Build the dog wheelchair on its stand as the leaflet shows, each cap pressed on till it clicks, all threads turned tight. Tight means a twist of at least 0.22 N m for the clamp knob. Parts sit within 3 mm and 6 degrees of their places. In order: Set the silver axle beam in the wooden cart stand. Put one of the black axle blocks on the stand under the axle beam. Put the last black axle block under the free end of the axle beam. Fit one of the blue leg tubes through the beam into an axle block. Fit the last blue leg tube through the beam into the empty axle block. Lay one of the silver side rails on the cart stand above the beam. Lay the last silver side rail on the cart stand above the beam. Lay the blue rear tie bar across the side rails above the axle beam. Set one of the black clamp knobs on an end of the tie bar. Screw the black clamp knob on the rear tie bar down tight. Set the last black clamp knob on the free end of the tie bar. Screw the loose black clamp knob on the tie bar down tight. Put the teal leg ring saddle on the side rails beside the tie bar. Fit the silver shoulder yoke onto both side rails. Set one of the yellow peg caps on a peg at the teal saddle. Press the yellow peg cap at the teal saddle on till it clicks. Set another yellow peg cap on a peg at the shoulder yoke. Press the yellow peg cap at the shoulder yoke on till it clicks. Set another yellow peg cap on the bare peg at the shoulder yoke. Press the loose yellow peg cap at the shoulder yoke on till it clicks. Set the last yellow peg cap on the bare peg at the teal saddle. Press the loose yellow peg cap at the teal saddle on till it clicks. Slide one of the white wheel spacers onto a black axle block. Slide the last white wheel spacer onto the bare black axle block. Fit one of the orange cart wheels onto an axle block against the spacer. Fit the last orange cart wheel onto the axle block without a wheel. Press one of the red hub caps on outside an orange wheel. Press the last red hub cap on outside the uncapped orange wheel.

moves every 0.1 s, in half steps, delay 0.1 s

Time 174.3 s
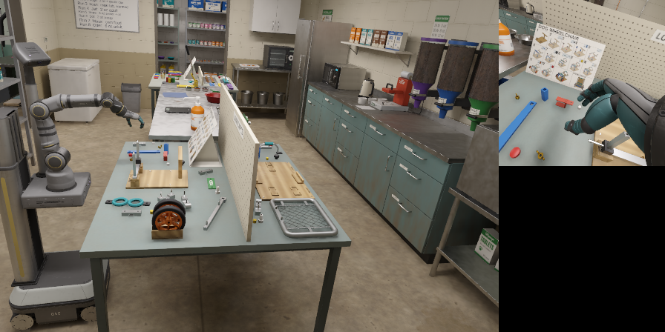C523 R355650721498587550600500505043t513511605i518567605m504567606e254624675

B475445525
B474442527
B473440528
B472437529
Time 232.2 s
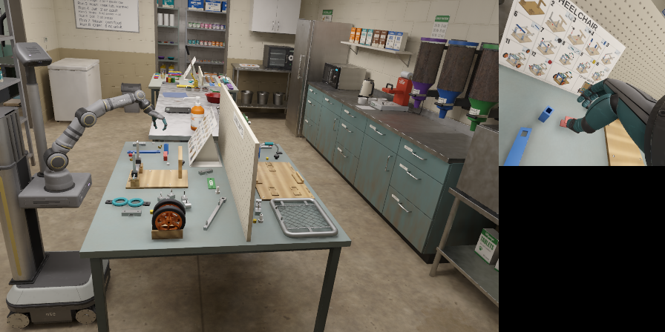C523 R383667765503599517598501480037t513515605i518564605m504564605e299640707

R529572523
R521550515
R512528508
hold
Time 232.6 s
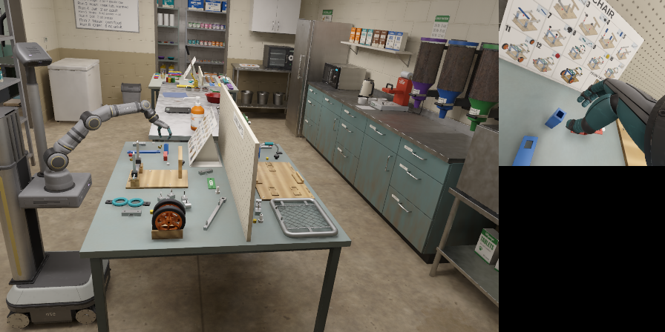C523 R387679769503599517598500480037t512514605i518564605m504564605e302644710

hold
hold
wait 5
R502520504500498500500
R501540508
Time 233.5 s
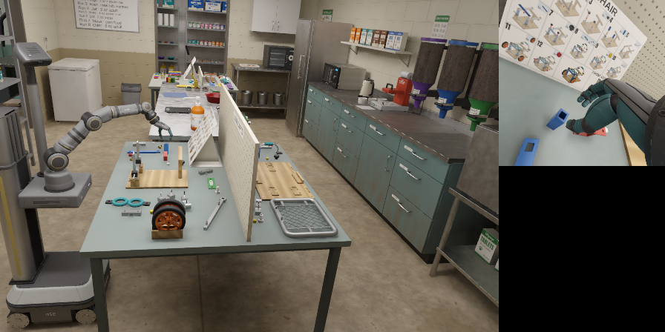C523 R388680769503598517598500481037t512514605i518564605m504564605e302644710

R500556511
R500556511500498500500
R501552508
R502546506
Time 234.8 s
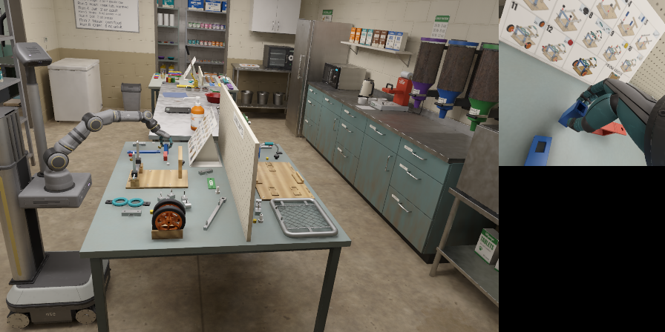C523 R388694772503599517598500482028t513519605i518560605m504559606e303645712

Rt500504500i500495500m500494500
Rt500505500i500494500m500494500
Rt500505500i500494500m500494500
Rt500500499i500494500m500499500
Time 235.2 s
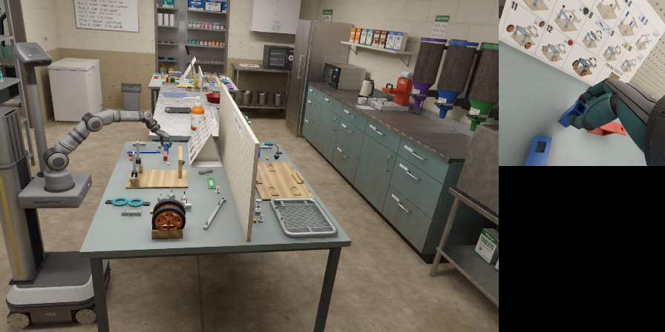C523 R388694772503599517598500482019t513522605i518554606m504553606e303645712

Rt500504499i500498499m500498499
Rt501510497i500496498m500497498
Rt501515496i500494497m500496498
hold
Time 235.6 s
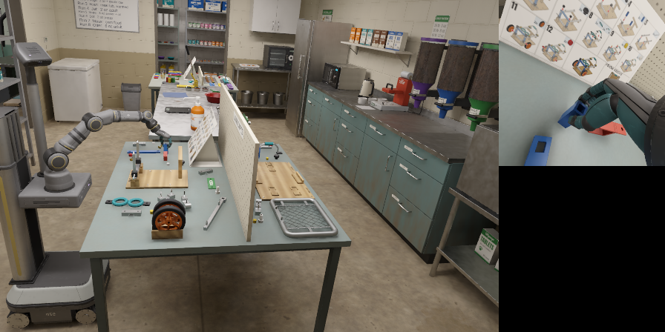C523 R388694772503599517598500482018t513522604i518553605m503553605e303645712

Ri500493498m500495498
hold
hold
R501474497
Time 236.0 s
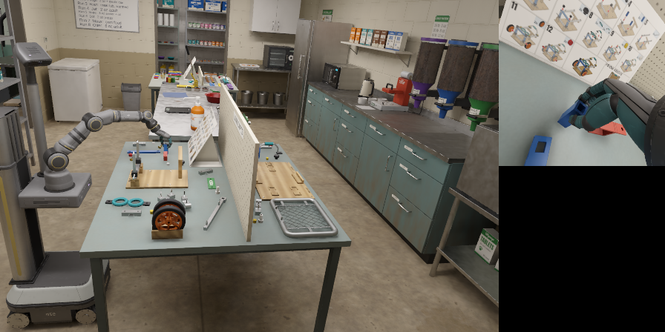C523 R388694772503599517598500482017t513523604i518553605m503553605e303645712

R498448494
R488418486
R475402476
R461384464
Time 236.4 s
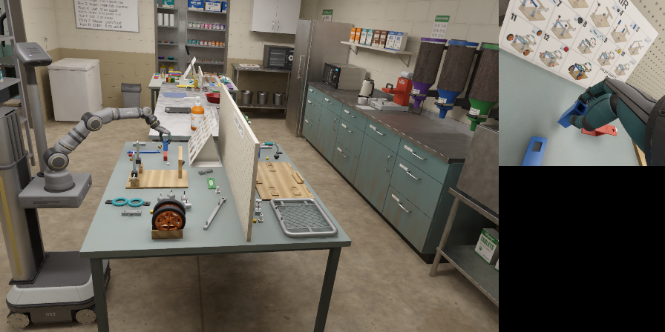C523 R387686771503599517598500482017t513523604i518553605m503553605e302644711

R452372457
R445364451
R444362449500500500500
R444362448
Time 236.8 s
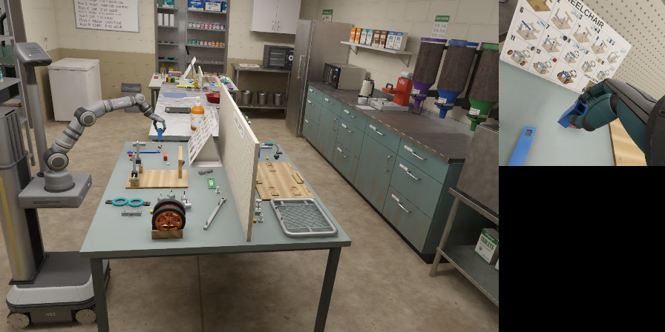C523 R378662763503598517598500482017t513523604i518553605m503553605e295635705

R446366442
R454386420500494500500
R463410394500488500500
R477444367500482500500
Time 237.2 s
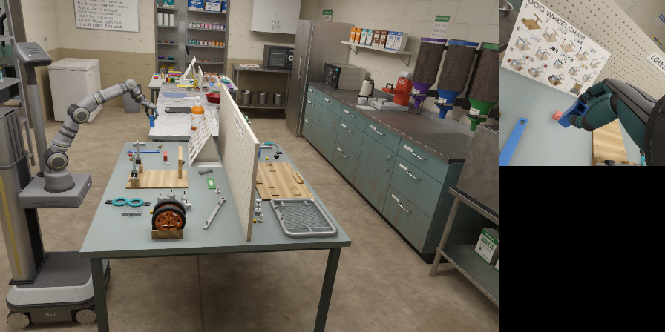C523 R371644754503598517599500483017t513523604i518553605m503553605e291632701

R488472351500480500500
R496490344498478501500
R499498340498476501500
R499500340498476501500
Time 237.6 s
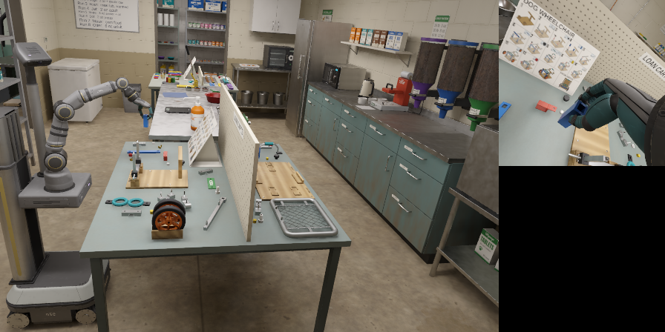C523 R369639727501598517600500497017t513523604i518553605m503553605e277624686

R499500342500476500500
R498500345500476500500
R498502354500476500500
R498508382500482500500
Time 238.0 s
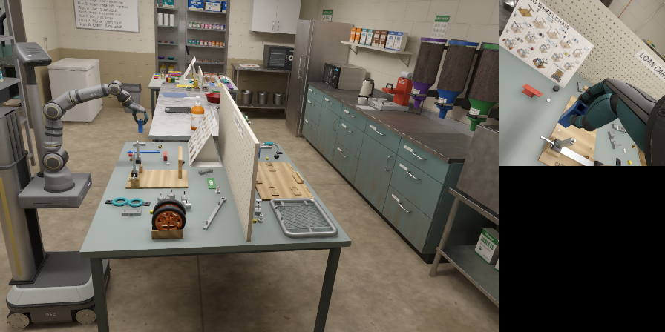C523 R368639702498598518599500510017t513523604i518553605m503553605e271623681

R501512413500486500500
R501512450
hold
R501502493498500501500t502512497i499492497
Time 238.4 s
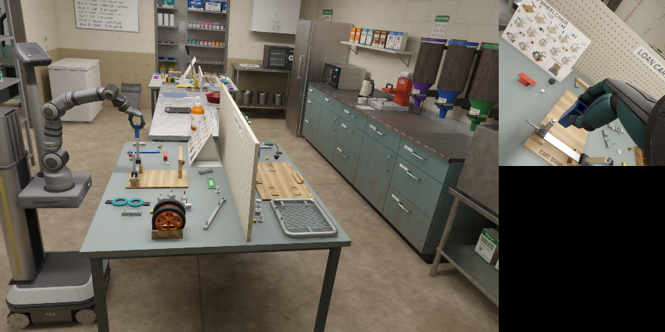C523 R368641690498598518599499517017t513523604i518553605m503553605e271623680

hold
hold
hold
hold
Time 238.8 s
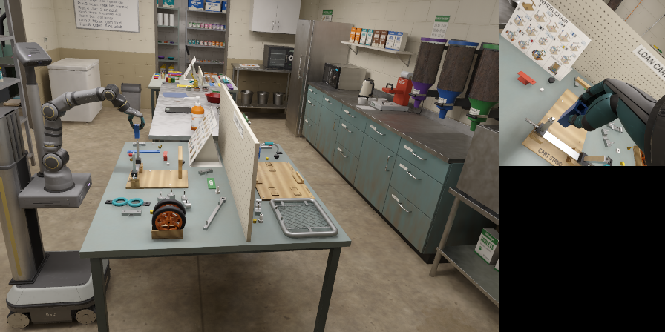C523 R368641690497599517599500516017t513523604i518552605m503552605e271623680

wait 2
R496504512500496500500
R494508526499492498500
R493516529499492498500
R494520522499494498500t500513497
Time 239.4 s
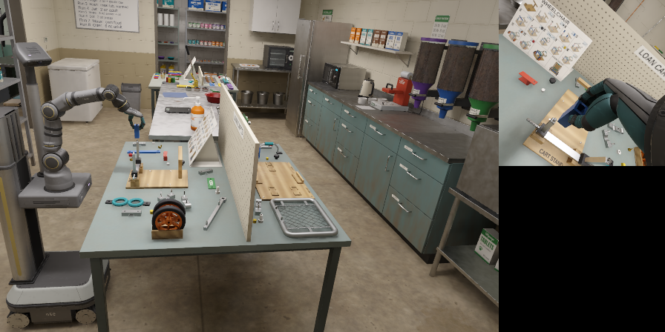C523 R367642693497599517598499519017t513523604i518552605m503552605e269623680

R498518510
R500510504
hold
hold
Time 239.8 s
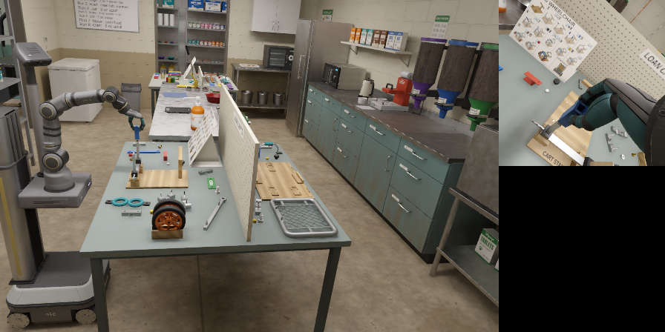C523 R367644695498599516598499520017t513523604i518552605m503552605e268623680

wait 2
R500504500
R502508499
R502512499
R502514499
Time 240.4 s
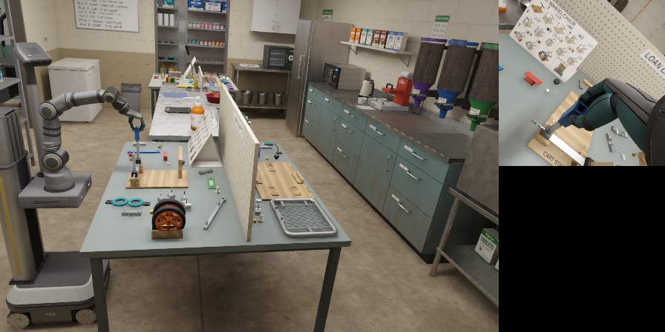C523 R367645695498599516598499520017t513523604i518552605m503552605e268623680

R501514497499500503500
R499514498
R502514499
R502514499500500500500
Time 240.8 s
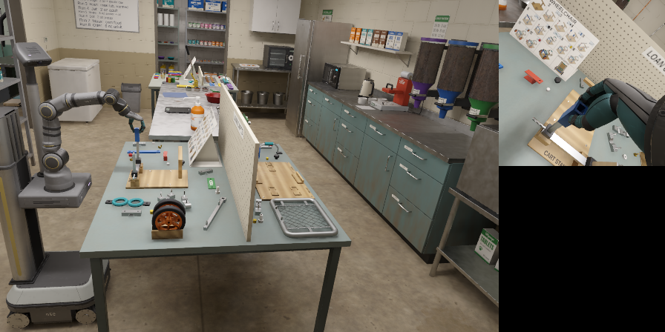C523 R367647695497599516598500520017t513523604i518552605m503552605e268623680

R502514499
R500514500
hold
hold
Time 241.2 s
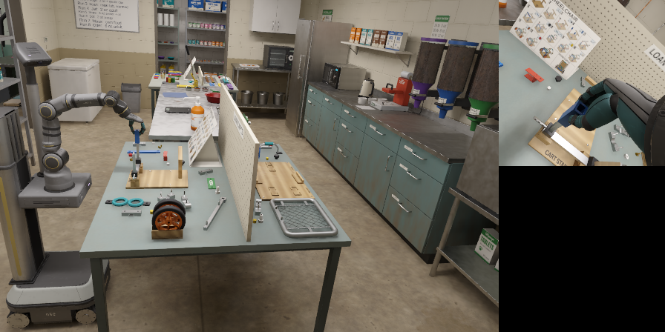C523 R367650695497599516598500520017t513523604i518552605m503552605e267623680

R502502499
hold
hold
hold
R499516498
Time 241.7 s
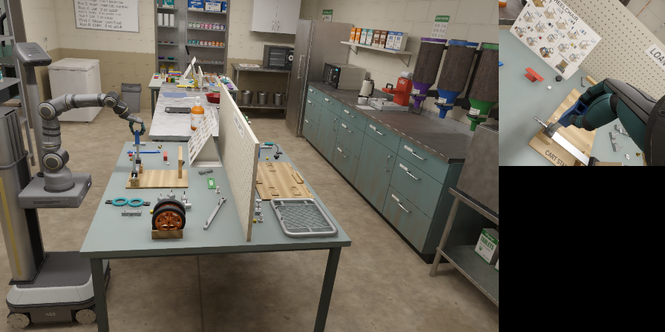C523 R367651695497599516598500520017t513523604i518552605m503552605e267623680

R499532498
R500546500
R502552499
R502554499
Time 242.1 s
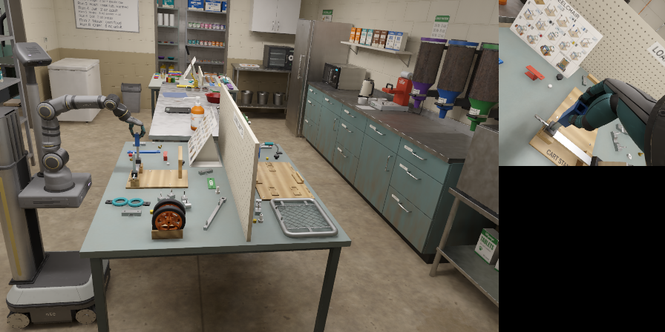C523 R367655695497599516598500520017t513523604i518552605m503552605e266623680

R501556497
R499556498
R500554500
R500550500
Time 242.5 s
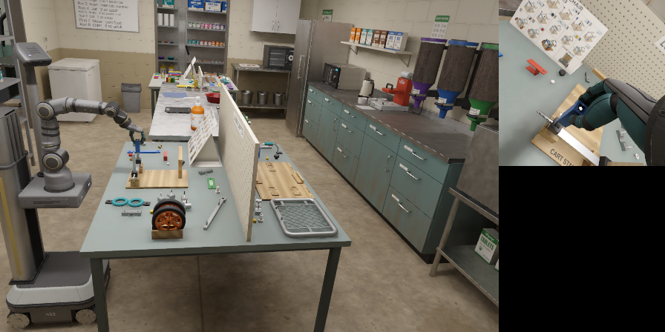C523 R367665695497599516598500520017t513523604i518552605m503552605e265623679

R502542499
R502528499
hold
hold
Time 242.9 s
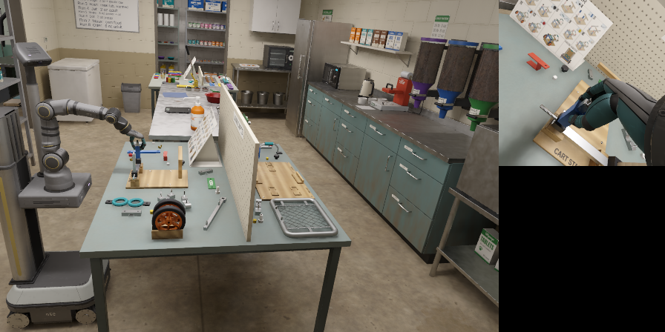C523 R367672695497599516598500520017t513523604i518552605m503552605e265623679

hold
hold
R499500498t500507498i500497499m500498499
Rt500501500i500499500m500499500
Rt500499500i500501500m500501500
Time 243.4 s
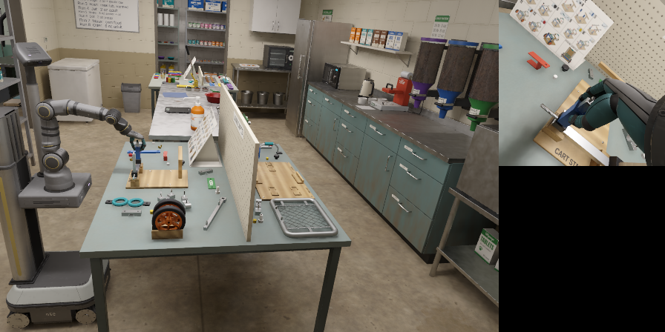C523 R367672695497599516598500520018t513522604i518553605m503553605e265623679

R502500499t500498500i500501500m500502500
Rt500498500i500502500m500502500
Rt500497500i500503500m500503500
Rt500493500i500508500m500510500
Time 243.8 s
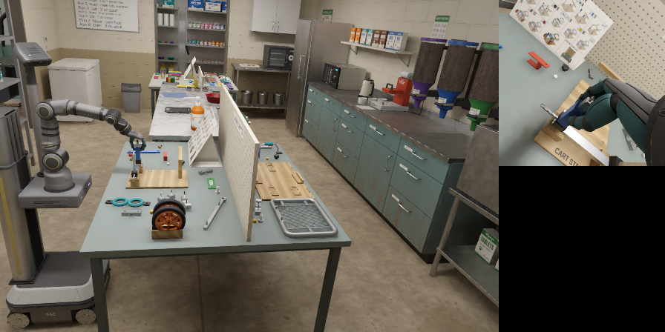C523 R367672695497599516598500520023t513519605i518556605m503556606e265623679

Rt500495500i500508500m500509500
hold
hold
Ri500501500
